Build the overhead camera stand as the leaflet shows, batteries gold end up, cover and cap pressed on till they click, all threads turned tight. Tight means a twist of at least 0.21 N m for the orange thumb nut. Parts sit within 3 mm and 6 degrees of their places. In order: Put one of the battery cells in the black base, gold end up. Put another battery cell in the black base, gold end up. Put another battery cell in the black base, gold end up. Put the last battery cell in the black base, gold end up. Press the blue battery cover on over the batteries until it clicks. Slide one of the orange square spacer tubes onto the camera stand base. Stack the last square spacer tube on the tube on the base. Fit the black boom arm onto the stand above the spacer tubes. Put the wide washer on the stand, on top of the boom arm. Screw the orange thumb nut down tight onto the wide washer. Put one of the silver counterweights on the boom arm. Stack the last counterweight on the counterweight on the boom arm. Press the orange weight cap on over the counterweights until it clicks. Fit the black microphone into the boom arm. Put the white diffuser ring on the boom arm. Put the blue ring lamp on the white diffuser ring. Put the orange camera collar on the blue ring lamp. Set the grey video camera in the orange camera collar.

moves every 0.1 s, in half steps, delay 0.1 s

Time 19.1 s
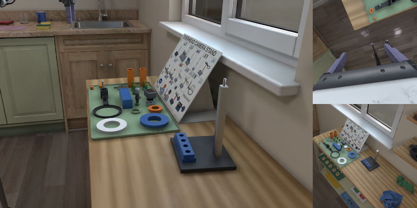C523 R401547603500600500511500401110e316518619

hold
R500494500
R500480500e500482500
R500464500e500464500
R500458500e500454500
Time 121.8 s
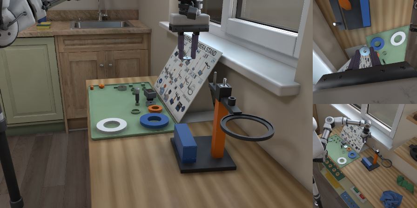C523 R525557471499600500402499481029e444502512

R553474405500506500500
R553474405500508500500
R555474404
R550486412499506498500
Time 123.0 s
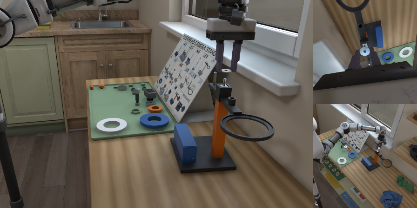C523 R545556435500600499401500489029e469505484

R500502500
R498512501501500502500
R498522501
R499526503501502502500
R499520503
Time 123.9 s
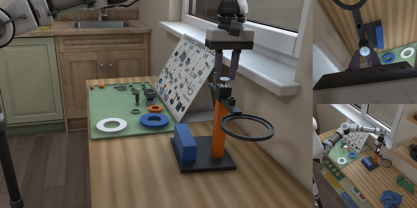C523 R545563435499600500401499490029e469508485

R500520500
hold
hold
hold
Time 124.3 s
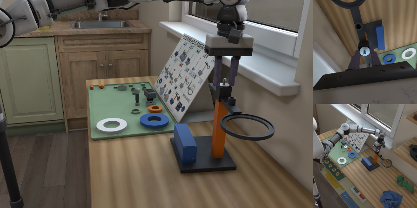C523 R545566435499600500401499490029e470509485

hold
R500500500500500500510
hold
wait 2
R500496500
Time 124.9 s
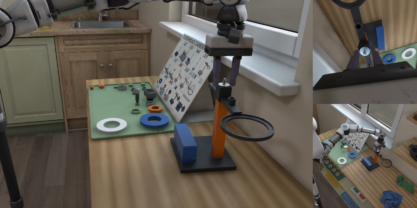C523 R545566435499600500401499490039e469509485

R498480501
R495462508500498500500
R479456536
R462464565500496500500
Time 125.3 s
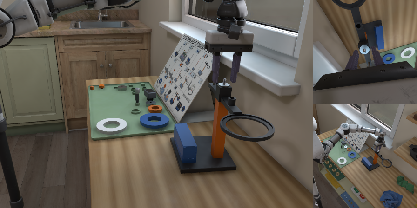C523 R544561436499600500401499489039e468506487

R448480589500494500500
R442494595498494501500
R440504599501494502500e431502583
R438508600501494502500e428504578
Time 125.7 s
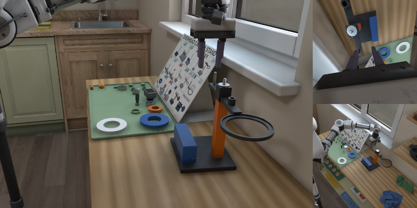C523 R533558454499600500401499486039e455503503

R437512598500494500500
R437512598500494500500
R438516595500494500500
R438518595499494503500
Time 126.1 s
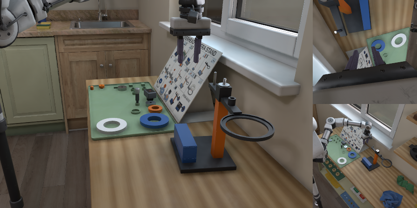C523 R521560474500600500402500482039e438504517

R438522595499494503500
R437524593501494502500
R436526592500494500500
R436528592500494500500
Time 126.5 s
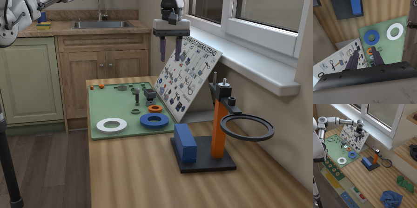C523 R508565493499600500403499477039e421505526

R436532592500494500500
R435534590501494502500
R436536587500494500500e422524521
R436540587500494500500e424526517
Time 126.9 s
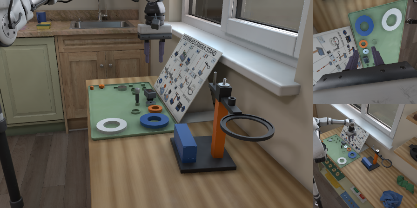C523 R496570509499600500403499474039e409508530

R436542587e427528513
R436542587501496502500
R436544585500494500500
R436544585502492499500
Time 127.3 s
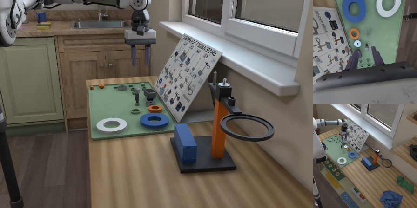C523 R482579529499600500405499470039e390514533

R436544585502494499500
R435544586501494502500
R436546585500494500500
R436546585500494500500
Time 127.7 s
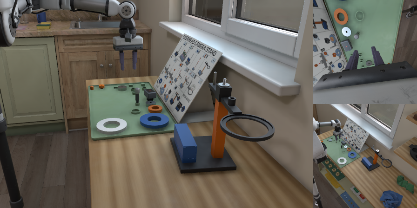C523 R470587544499600500406499466039e381518533

R436544585500494500500
R435544586500494500500
R435544586502494499500
R436544585503494501500
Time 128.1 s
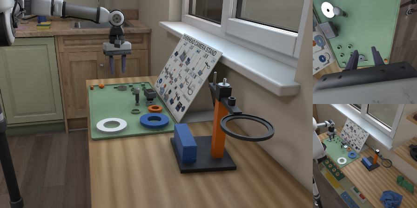C523 R457597561499600499407499462039e372523532

R436544585
R436544585500494500500
R437544582500494500500
R443544576502494499500
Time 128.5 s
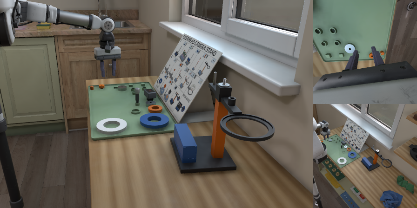C523 R442607580500600499409499458039e368530531

R458544555
R477542532
R493526511
hold
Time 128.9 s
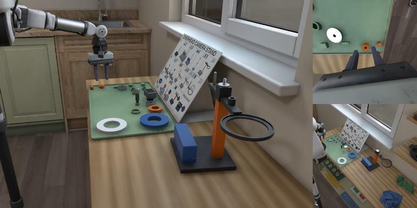C523 R435614589500600500410500457039e368534531

R498500501
R500500500
hold
R500510500500498500500
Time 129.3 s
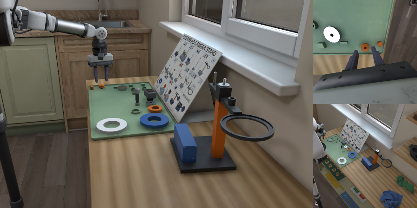C523 R434616590500600500410500457039e369535531

R497524499
R497536499498498501500e503528498
R499536498e503528498
R500526500e503518498
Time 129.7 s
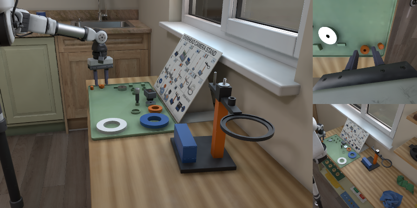C523 R434622590500600500410499455039e369539531

hold
R500502500
hold
R500500500500500500461
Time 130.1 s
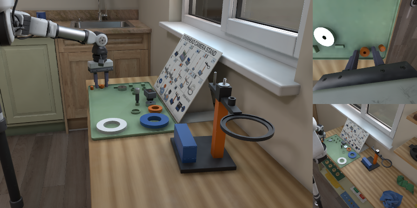C523 R434623589499600500410499455039e370540531

hold
hold
hold
hold
hold
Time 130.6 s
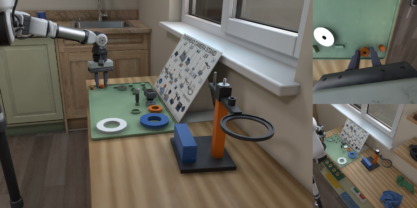C523 R434623590499600500411499455027e370540531

R500498500
R500480500
R502458499
R504430495
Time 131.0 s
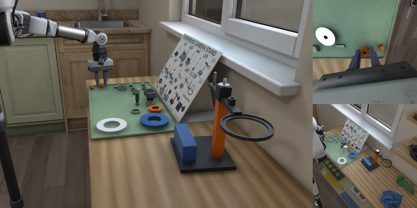C523 R434619590499600500410499455026e369538531

R509412488
R519400473
R530404457
R541418440
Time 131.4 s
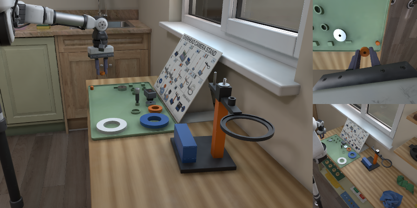C523 R438601585500600500410500455026e366527531

R549432429
R555446421
R559454416
R562458412
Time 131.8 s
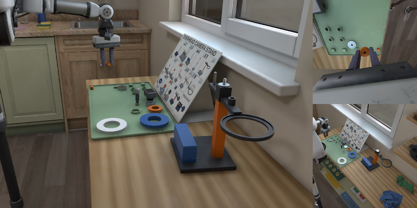C523 R448589569499600500411500455026e367519531

R560460413
R561458415
R561460415
R560460413
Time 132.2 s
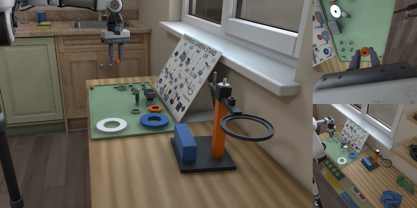C523 R461580552499600500410499455026e373513531

R560460413
R560458413e548480502
R561458415
R561458415
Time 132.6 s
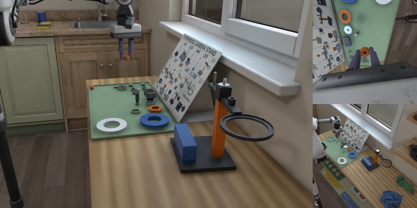C523 R473572534499600500410499455026e383508531

R561458415
R560460413499502498500
R562462412
R562464412
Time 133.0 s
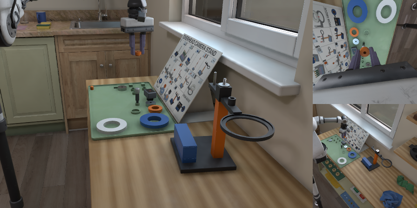C523 R486564517500600500410500456026e396503530

R562466412
R562468412
R563470411
R564472413
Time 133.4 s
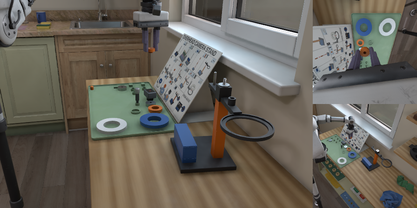C523 R498557499500600499410500456026e412498526

R564474413e586490468
R565478410
R565480410
R565484410
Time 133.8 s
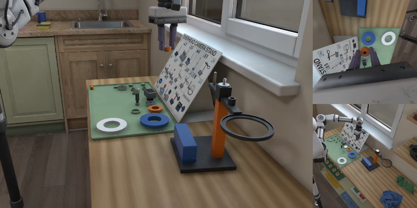C523 R510553483500600499410499456026e425496521

R565484410
R567486409
R567488409
R567490409
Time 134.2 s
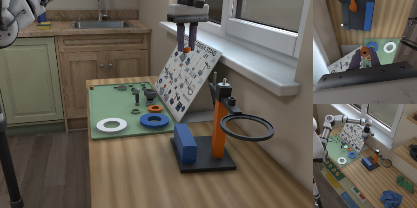C523 R525549463499600499410499456026e446495507

R567490409
R567490409
R565494410
R558508421
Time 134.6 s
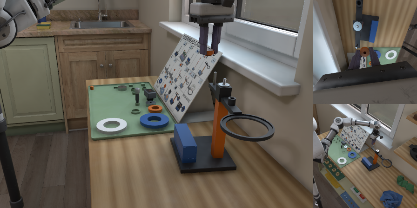C523 R537548446499600499410499456026e458495495

R549524434
R529538462
R511542484
R501530502
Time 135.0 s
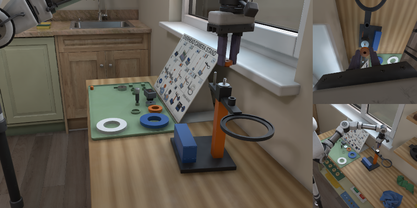C523 R545553435499600499410499456026e468499482

R499512503
hold
hold
R498512501
R497524502
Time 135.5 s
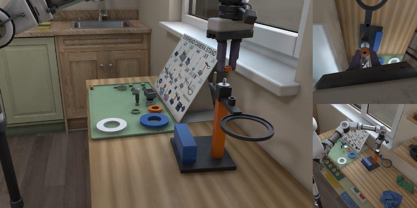C523 R545556435500600499410500456026e468501483

R497528502
R497522499
R499522498502502499500
R500524500
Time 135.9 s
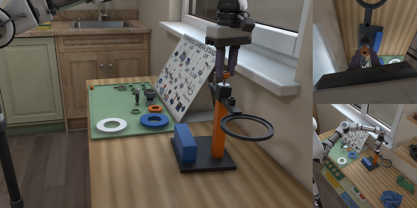C523 R545560435500600499410499456026e468503484

R500518500
hold
hold
R500502500500538500500
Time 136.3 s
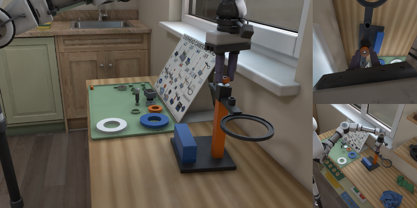C523 R545563435500600500410500457026e468504485

R500502500500576500500
R500502500500604500500
R499502498500612500500
R497500499500616500500
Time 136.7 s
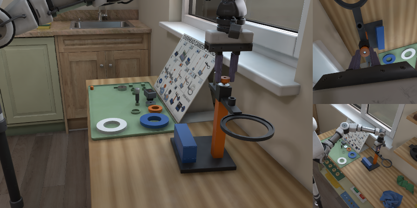C523 R545563435500600500400500508026e469506485

R497500499500618500500
R497500499500618500500
R497500499500618500500
R497500499501618502500
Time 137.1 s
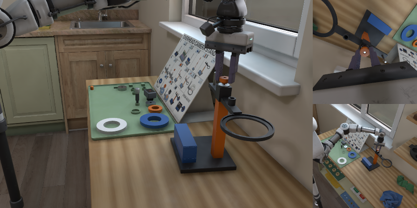C523 R545563435501600499430501571026e469508486

R497500499501618502500
R497500499500618500500
R496500500500618500500
R497500502501618502500
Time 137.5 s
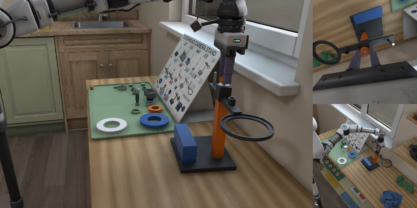C523 R545563435501600499513501599026e469511486

R497500502501616502500
R497500502501616502500
R497500502503618501500
R497500502502618499500
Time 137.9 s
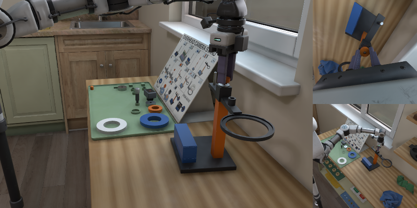C523 R545563435500600499581500559026e470513486

R497500502500618500500
R499500503501618502500
R499498503503618501500
R499498503503616501500
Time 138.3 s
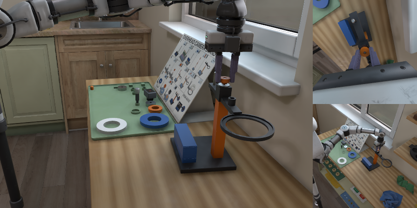C523 R545564435500600499600500491026e470515487

R499498503500616500500
R499498503500616500500
R499498503500616500500
R501498502502616499500
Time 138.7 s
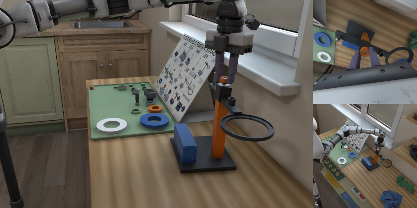C523 R545564435500600499554499416026e470517487

R501498502502616499500
R501498502502610499500
R501498502502596499500
R500498500502560499500
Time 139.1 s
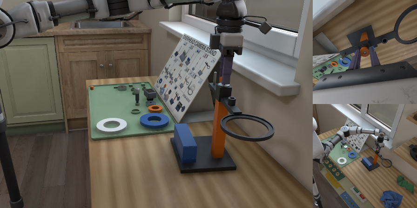C523 R545564435500600499479499402026e470517487

R500498500500526500500
hold
hold
R500498500502498499510
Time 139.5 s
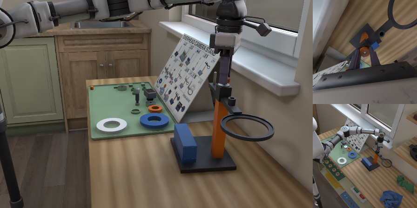C523 R545564435500600499461499408026e470518487

R500498500500500500509
R500498500500500500500
hold
hold
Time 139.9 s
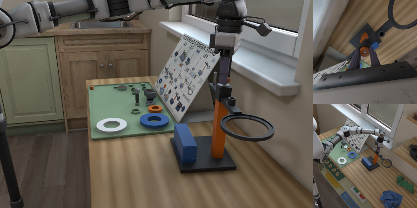C523 R545564435500600499461499408033e470518487

hold
R500500500500494500500
R500500500500464500500e503506498
R500500500500430500500
R500502500500406500500
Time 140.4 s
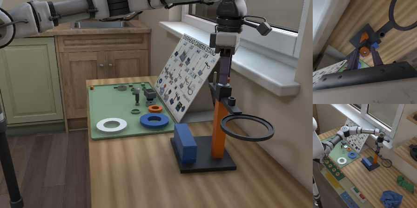C523 R545563435500600500470500405035e471518487

R500502500500396500500
R500500500500392500500
R500500500500390500500
R500500500500390500500
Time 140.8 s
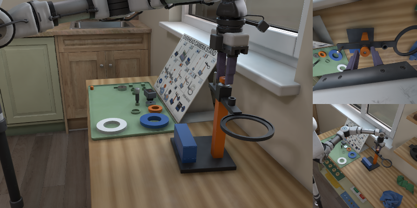C523 R545563435500600500546500411035e471517487

R500500500500390500500
R500500500499390498500
R500500500499390498500
R500500500498390501500
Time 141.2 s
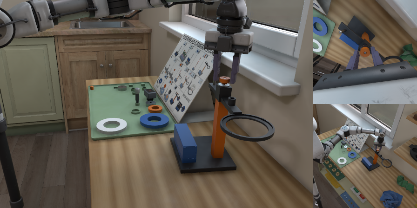C523 R545564435500600500595500469035e470515487

R500500500498390501500
R500500500500390500500
R500500500500390500500
R500498500500390500500
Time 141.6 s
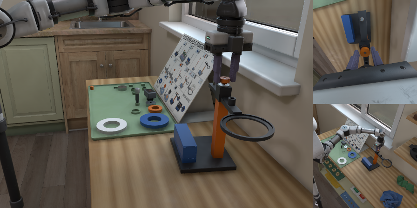C523 R545564435500600500590500543035e470514486

R500500500500390500500
R500500500500392500500
R500500500500392500500
R500500500500390500500
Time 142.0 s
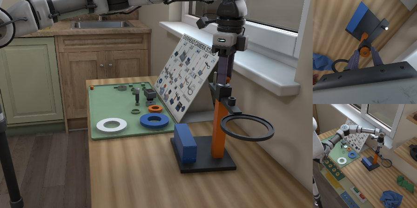C523 R545563435500600500535500594035e470512486

R500500500500390500500
R500500500500390500500
R500500500500390500500
R500500500500390500500e497496502
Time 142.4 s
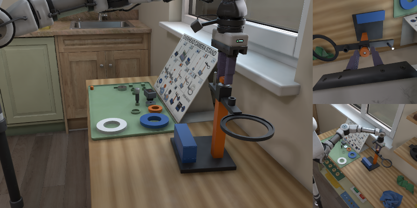C523 R545563435500600499460500592035e469509486

R498500501500390500500
R500500500500390500500
R500500500500390500500
R500500500500390500500
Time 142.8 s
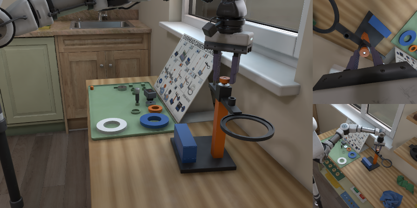C523 R545563435500600499408500538035e469508486

R498500501500392500500
R500500500500398500500
R500500500500410500500
R500500500500440500500
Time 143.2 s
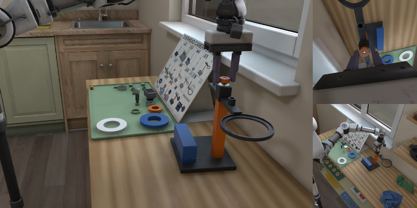C523 R545564435500600499406500467035e468505485

R500500500500468500500
R500502500500482500500
R500502500500484500500
R500500500500486500500
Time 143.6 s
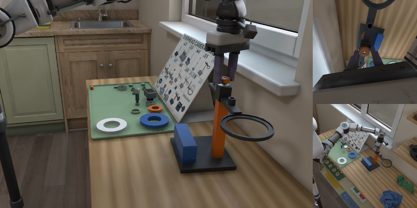C523 R545564435500600499416500446035e468504485

R499500498500488500500
hold
hold
hold
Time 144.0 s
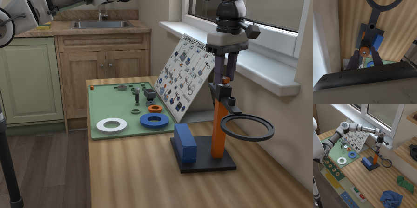C523 R544564435500600500420500439035e468504485

R500500500500500500465
hold
hold
hold
hold
